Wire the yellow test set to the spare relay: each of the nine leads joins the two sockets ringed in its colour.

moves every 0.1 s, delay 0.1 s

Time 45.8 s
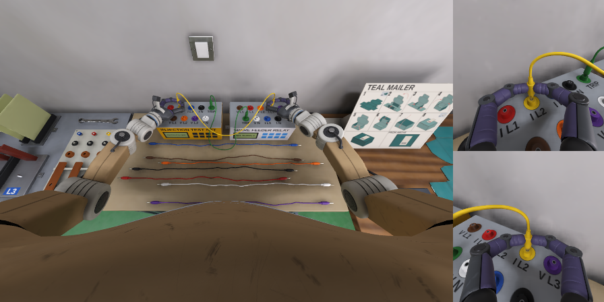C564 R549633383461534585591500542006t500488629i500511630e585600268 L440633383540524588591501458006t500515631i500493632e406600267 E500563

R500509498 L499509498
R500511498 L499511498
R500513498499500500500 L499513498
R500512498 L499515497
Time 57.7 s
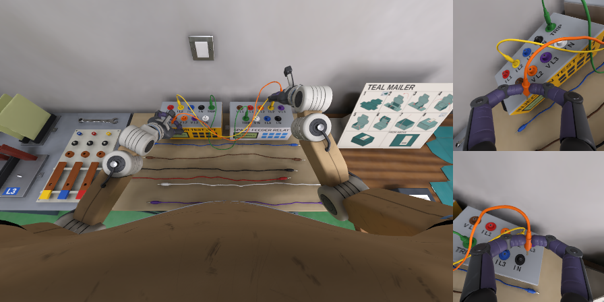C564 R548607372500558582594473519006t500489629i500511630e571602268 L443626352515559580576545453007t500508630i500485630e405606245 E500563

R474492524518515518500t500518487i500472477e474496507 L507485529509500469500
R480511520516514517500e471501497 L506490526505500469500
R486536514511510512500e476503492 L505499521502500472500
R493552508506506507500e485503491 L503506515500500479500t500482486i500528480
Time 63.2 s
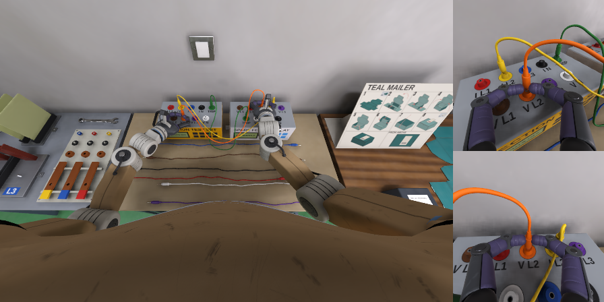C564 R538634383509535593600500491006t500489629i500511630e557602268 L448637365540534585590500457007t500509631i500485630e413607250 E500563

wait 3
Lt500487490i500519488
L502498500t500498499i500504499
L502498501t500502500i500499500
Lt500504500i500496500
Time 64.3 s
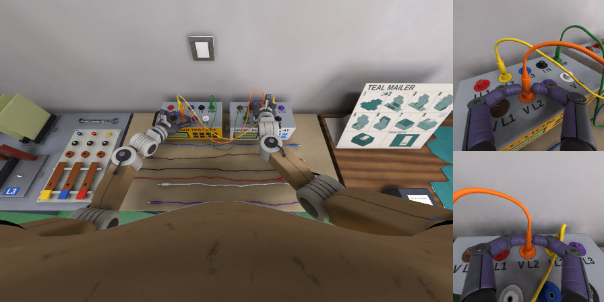C564 R538634383509534593600500491006t500489629i500511630e557602267 L448637366540534585590500457015t500513631i500481630e413607250 E500563

Lt500503499
L500499500
L500496501
L500489502
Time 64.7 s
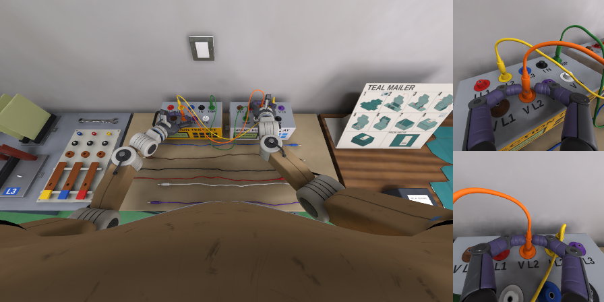C564 R538634383509534593600500491006t500489629i500511630e557602267 L448637366540534585590500457017t500517630i500483630e413607250 E500563

L500484501
L500484500
L500488500
L501493500
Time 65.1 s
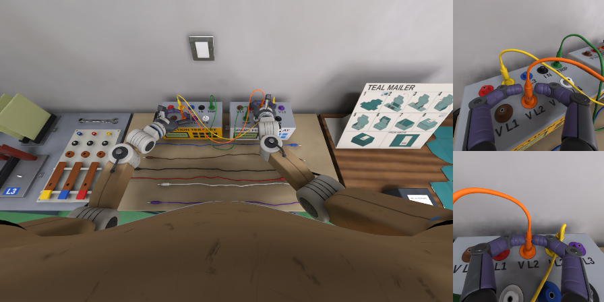C564 R538634383509534593600500491006t500489629i500511630e557602267 L447633367540534585590500457017t500517630i500483630e413607251 E500563

hold
hold
hold
Lt500495500i500504500
hold
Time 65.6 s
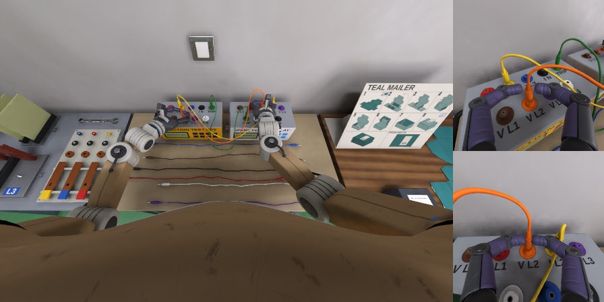C564 R538634383509534593600500491006t500489629i500511630e557602267 L447631367540534585590500457017t500517630i500483630e413607251 E500563

Li500504500
Lt500497500i500504500
Lt500502500i500504500
Lt500502500i500500501
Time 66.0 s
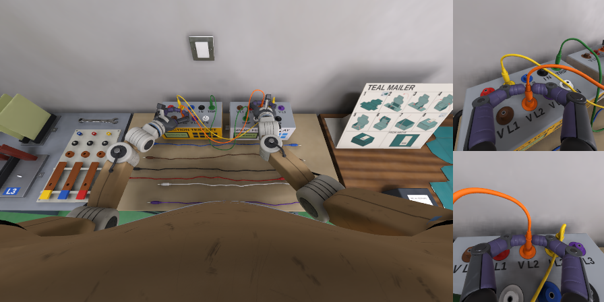C564 R538634383509534593600500491006t500489629i500511630e557602267 L447631367540534585590500457009t500513630i500487630e413607251 E500563

Lt500496497i500507496
Lt500490494i500514491
hold
Lt500491496i500514492
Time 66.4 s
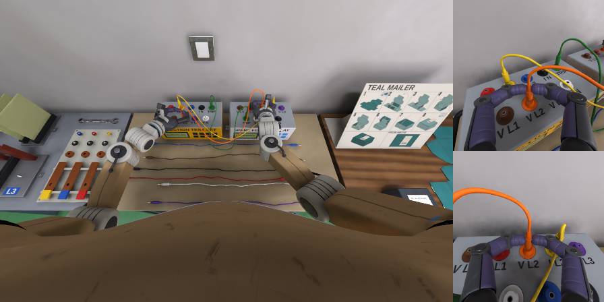C564 R538634383509534593600500491006t500489629i500511630e557602267 L447631367540534585590500457005t500512629i500490630e413607251 E500563

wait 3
Lt500491494i500515490
Lt500489493i500518488
Lt500487491i500521485
Lt500485489i500524482
Lt500483488i500526480
Lt500482487i500527477
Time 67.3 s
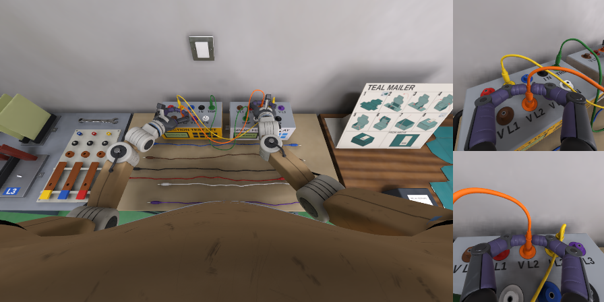C564 R538634383509534593600500491006t500489629i500511630e557602267 L447631367540534585590500457003t500510629i500491630e413607251 E500563

hold
L500500497
L500502497
L500504497
L500507497
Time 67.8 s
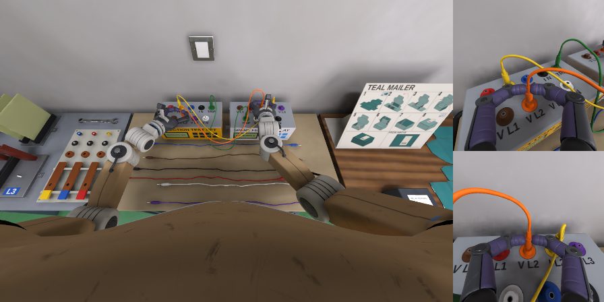C564 R538634383509534593600500491006t500489629i500511630e557602267 L447631367540533585590500457002t500509629i500491630e413607251 E500563

L499509497
L499511496
L499512496
L499511496
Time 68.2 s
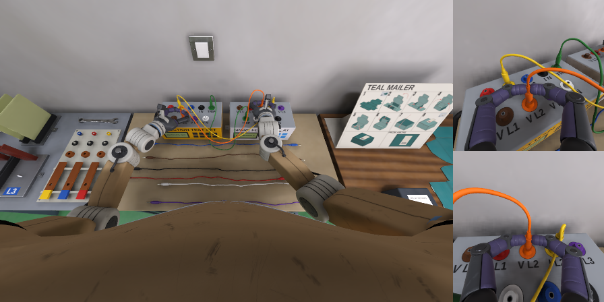C564 R537634383508534594600500491006t500489629i500511630e556602268 L447632368540533585590501457002t500509629i500491630e413607252 E500563

L499511496
hold
hold
hold
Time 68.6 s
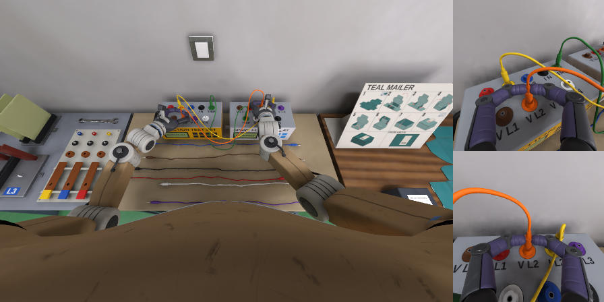C564 R537634383508534594600500491006t500489629i500511630e556602268 L447632368540532586590501457002t500509628i500491629e413607252 E500563

R501499498 L499507495
R501498498 L499503495
L499501496
R501497498 L499498496
hold
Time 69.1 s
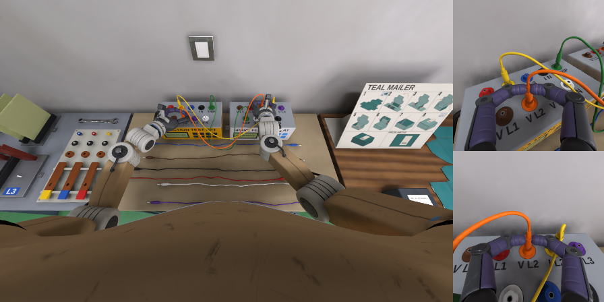C564 R538634383508535593600500491006t500489629i500511630e557602267 L447632367540534585590500457002t500509628i500491629e413607251 E500563

hold
hold
L499498496
L500498498
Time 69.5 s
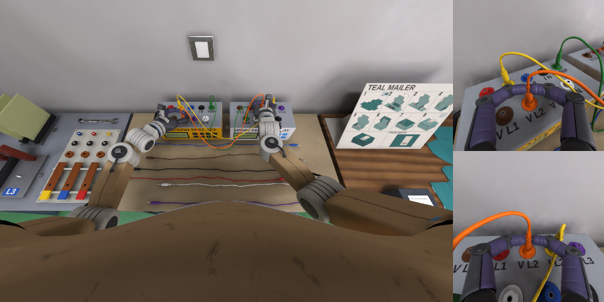C564 R538634382509535593600500491006t500488629i500511630e557602266 L447632367540534585590500457001t500509629i500491630e413607250 E500563

hold
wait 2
L501498499
hold
hold
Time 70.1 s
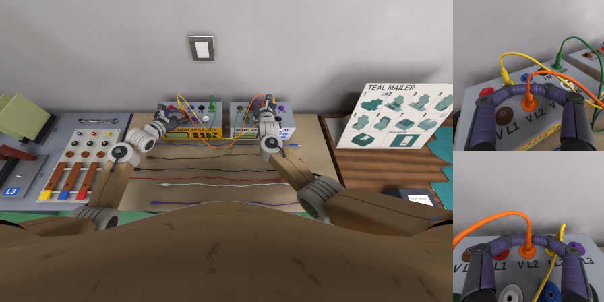C564 R538634382509535593600500491006t500488630i500511631e557602267 L448632367540534585590500457001t500509629i500491630e413607251 E500563

hold
Lt500484488i500526479
Rt500517488i500473479 Lt500492494i500514491
Rt500507494i500486490 Lt500501500i500501500
Rt500496500i500502498 Lt500502500i500498500
R501498499t500493500i500507500 Lt500504500i500496500
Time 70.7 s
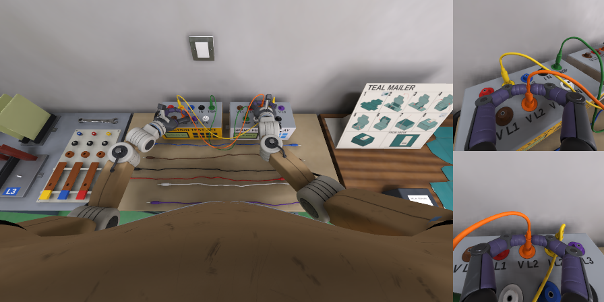C564 R538634382509535593600500491006t500488629i500511630e557602267 L448632367540534585590500457004t500511629i500490630e413607251 E500563

Rt500493501i500509501 Lt500508501i500492500
Ri500509501 Lt500509501i500491500
Rt500498501i500507501 Lt500505501i500494501
Rt500501500 Li500498500
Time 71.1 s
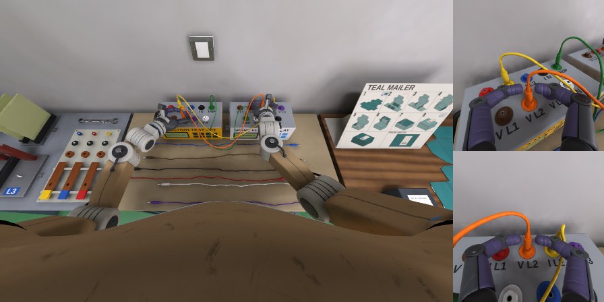C564 R538634383509535593600500491022t500480630i500519630e557602267 L448632367540534585590500457020t500519630i500482630e413607251 E500563

Rt500501500
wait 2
Ri500500501
R501498498 L500498497
R501496496i500499500 L498497494
R503492492498499498500i500499500 L496495490500500504500
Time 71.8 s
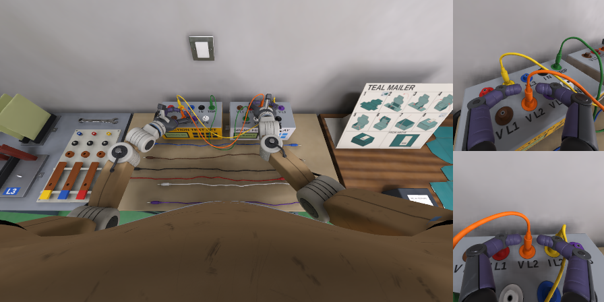C564 R538634382509535593600500491023t500481630i500520631e557602267 L448632367540534585590500457021t500519630i500481630e413607251 E500563

R506488486496498495500i500499500 L494492486500501509500
R513486477491495490500i500499500 L492492482500501517500
R523487468486493486500i500499500 L489494477499502525500
R530491463482491483500 L487498474497502529500
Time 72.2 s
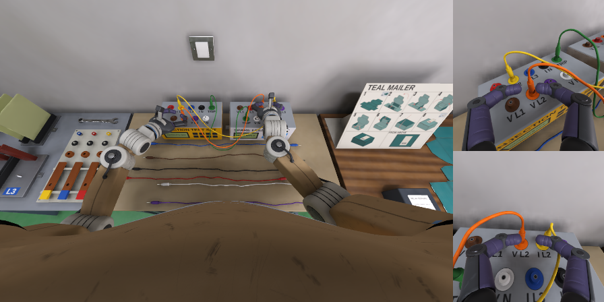C564 R540630377508540591600492494021t500481630i500519631e562604263 L445630362536539585589511456021t500519630i500481630e410607246 E500563

R533496462481490482500e538501491 L485502475495501530500
R533501463479489483500e538498495 L484506476493501529500
R535505463477488483500 L483509477490501528500
R534509464477488483500 L482510478488501527500
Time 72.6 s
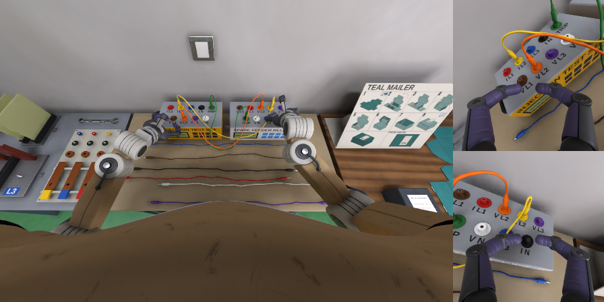C564 R554630360508564577593468517021t500481630i500518631e576605258 L437632351516558580574546452021t500519630i500482630e406607241 E500563

R532511466477487484500 L481511479487501525500
R529513469477487485500 L480513480485502523500
R527515469476486485500 L479515481483502522500
R524516471476485486500 L478515482481503521500
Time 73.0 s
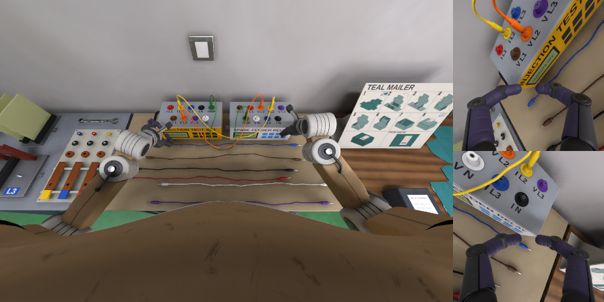C564 R567635346512582555579458545021t500481630i500518631e584605255 L428638342495574567554558439021t500519630i500482630e399604244 E500563

R521518473476484487500 L477515483480504519500
R519520475476483488500 L478516483479506517500
R517519477478483488500 L479516484479507515500
R514521478478482488500 L479517485477508514500
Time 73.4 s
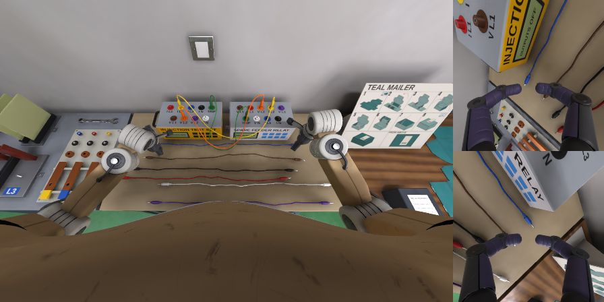C564 R575644335519594529557465574021t500481630i500518631e583605255 L419645335478586545535550421021t500519630i500482630e396602250 E500563

R511522480478482488500 L478518486476509513500
R507523483479481489500 L479519487476512511500
R505524484479480490500 L479520488476514510500
R502522487482482491500 L482520490477515508500
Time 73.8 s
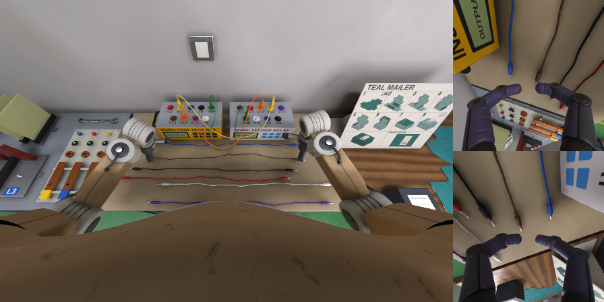C564 R580654327530595507530484594021t500481630i500518631e584604258 L410653329467592520514525404021t500519630i500482630e402604254 E500563

R500520490485484492500 L486520493479514506500
R500514494491489495500 L491515496486510504500
R500509496 L496509498493506502500
R500503498499499500500 L499503498
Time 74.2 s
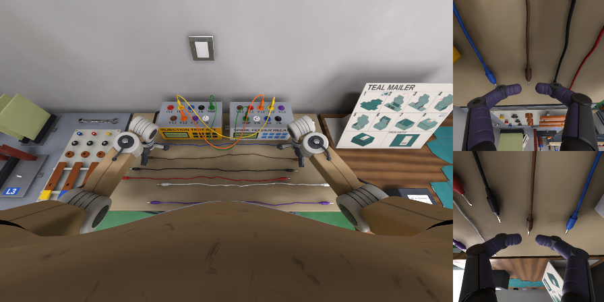C564 R580661323539592496510500600021t500481630i500518631e583603262 L404661326461592502496500400021t500519630i500482630e406603260 E500563

L500500498500500500500
hold
hold
hold
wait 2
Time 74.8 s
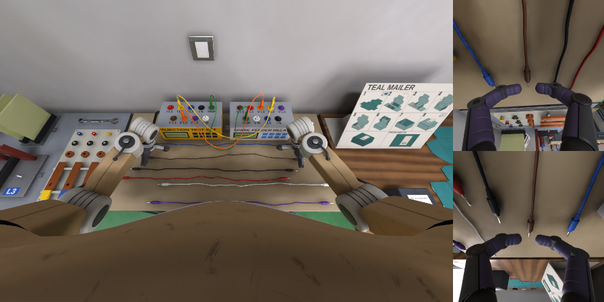C564 R580662323539592496510500600021t500481630i500518631e582603262 L404662326461592502495500400021t500519630i500482630e406603260 E500563

R499498499
hold
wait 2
R500502501 L500501500
R500506502500501500500 L500505501
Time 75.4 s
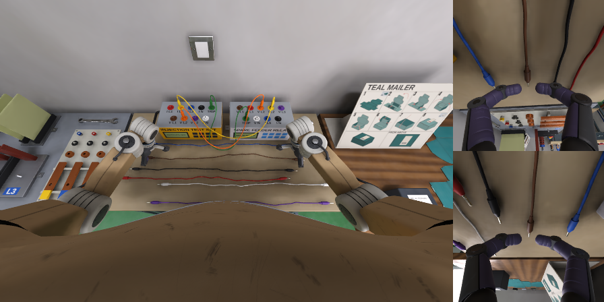C564 R580662323539592496510500600021t500481630i500518631e582603262 L404662326461592502495500400021t500519630i500482630e406603260 E500563

R500512502 L500511501
R500516500501501500500 L500516500
R500515499501501500500 L500515499
R500511499 L500511498
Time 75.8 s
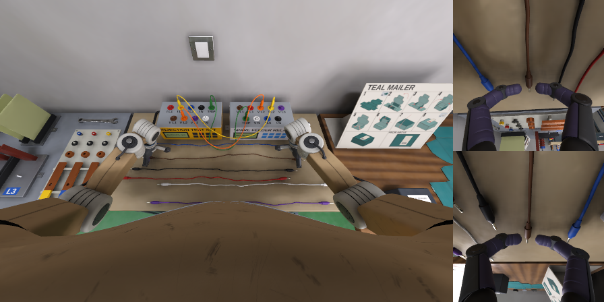C564 R580667324539592496511500599021t500481630i500518631e581603263 L404667327461592502495500400021t500519630i500482630e407602261 E500563

R500505500 L500505498
R500502499 L500502499
R500500499
hold
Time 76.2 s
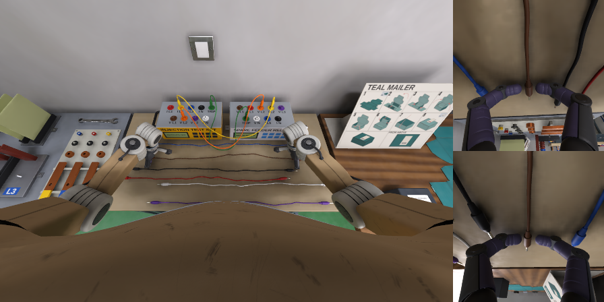C564 R580670324539592496512500599021t500481630i500518631e580603264 L404670326461592502495500400021t500519630i500482630e407602262 E500563

hold
Rt500504500i500495500 L500500499t500494500i500504500
hold
Rt500504500i500495500 Li500504500
Rt500503500i500495500 Lt500497501i500504501
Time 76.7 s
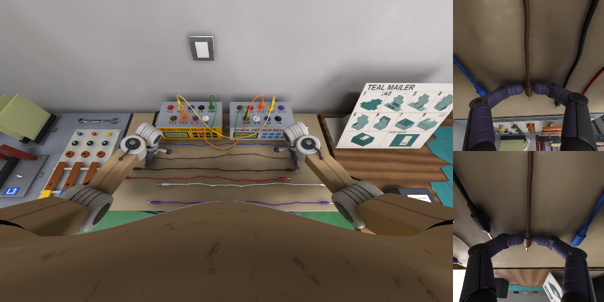C564 R580670324539592496512500599013t500485630i500515631e580603264 L404670327461592502495500400012t500514629i500485630e407602262 E500563

Rt500503500i500495500 Li500504501
Rt500498500i500499500 Lt500502500i500500501
Rt500505496i500489493 Lt500495496i500511494
Rt500513490i500479484 Lt500488491i500521485
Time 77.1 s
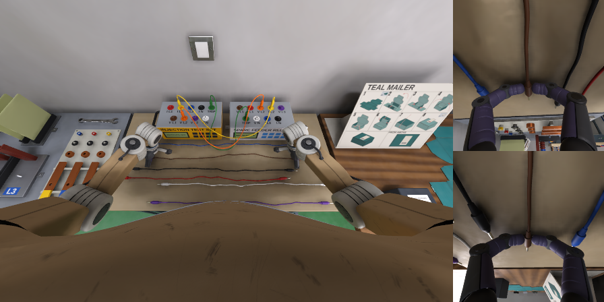C564 R580670324539592496512500599010t500486630i500512631e580603264 L404670327461592502495500400010t500513630i500487631e407602262 E500563

Rt500519486i500473477 Lt500482487i500527478
Rt500515490i500478484 Lt500486490i500522484
Rt500513493i500481488 Lt500487493i500519489
R500499499t500509495i500486492 L500499499t500491496i500514493
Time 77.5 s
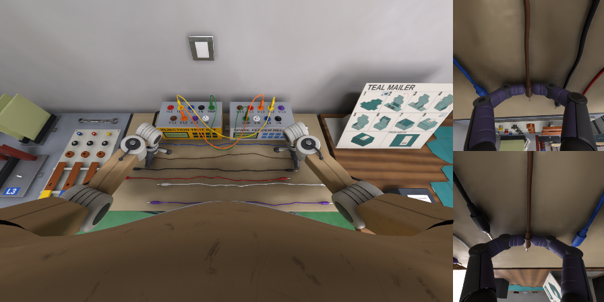C564 R580670324539592496512500599007t500487629i500510629e580603264 L404670327461592502495500400007t500512628i500489629e407602262 E500563

Rt500508496i500487493 Lt500492496i500513493
Lt500491495i500515492
Lt500489493i500518489
Lt500487491i500521486
Lt500485490i500523484
Lt500483488i500526481
Lt500482487i500528478
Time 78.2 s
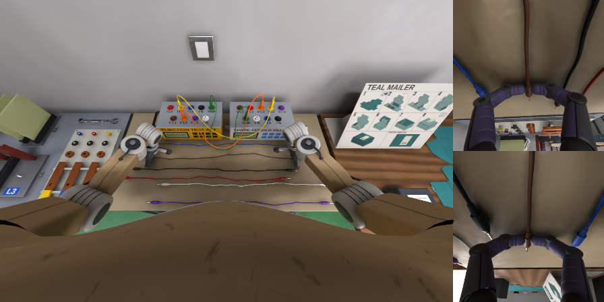C564 R580670324539592496512500599007t500487629i500511630e580603264 L404670327461592502495500400007t500512629i500488629e407602262 E500563

R500498499 L500499499
R499497499 L500498499
R497491499502501501500 L502493500503498499500
R492483500507504503500 L504487500507495498500t500484489i500524482
R485473502513508506500 L507479502514490496500t500488492i500520487
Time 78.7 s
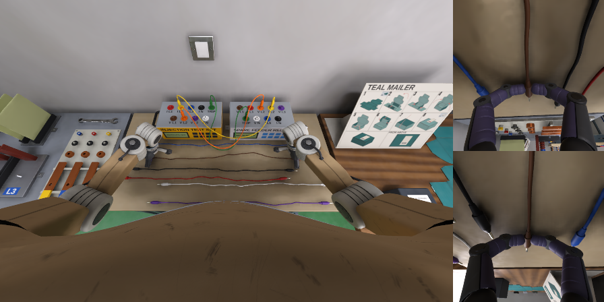C564 R579669324538592496512499599007t500487629i500511630e580603263 L404670327462592503496501400006t500512629i500488630e407602261 E500563

R475464506518511508500 L511472505520486493500t500491495i500515491
R468458510522512510500t500511494i500483490 L514467508524484491500t500492495i500514492
R463456514523512512500t500513492i500481487 L515466511526484490500t500490494i500516490
R460457517524511514500t500514491i500478485 L516467513527485488500t500488492i500519487
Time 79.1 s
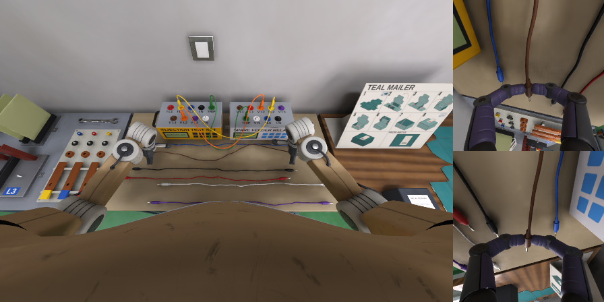C564 R572658327530595510524482595007t500487629i500511630e583604258 L408661329467593516511521403007t500512629i500489630e403604254 E500563

R460458520524510514500t500516489i500475482 L516468515526487487500t500486490i500522484
R459459522524509515500t500518487i500473478 L517467516526489486500t500484489i500524482
R457458525524507517500t500519486i500472477 L518467517526491485500t500482487i500527479
R456459527523505518500t500520485i500471476 L518467519526493482500i500528477
